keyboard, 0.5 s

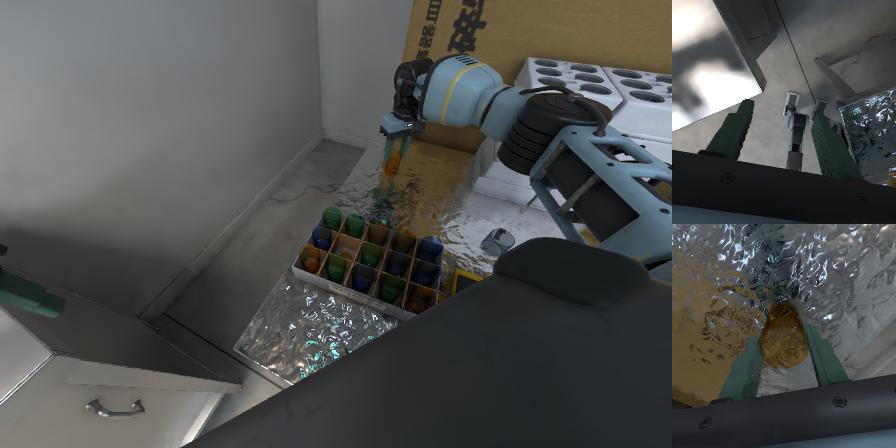R 180 407 590, -1 100 1, -92 -1 -39, 42. L -355 257 69, -1 100 -1, 89 1 46, 57. Base. Head -26 52. Camera 478, 0 79 62, 100 0 0

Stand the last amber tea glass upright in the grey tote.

R> a9 r78 s20 x9
